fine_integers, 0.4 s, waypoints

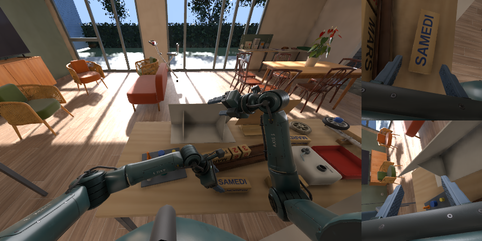R 548 -208 311, 73 44 -52, -6 -72 -69, 73. L 354 -193 71, -6 -61 -79, -100 9 0, 73. Base. Camera 116 -9 585, 79 -8 -61, -10 -99 0
54793,-20796,31093,-22291,4560,-9403,7268,35385,-19296,7141,17520,-19067,5943,7269,0,0,0

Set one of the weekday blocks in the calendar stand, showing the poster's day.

54793,-20800,31095,-22287,4558,-9403,7268,35030,-22434,2151,17582,-19121,5859,7269,-8,13,-1
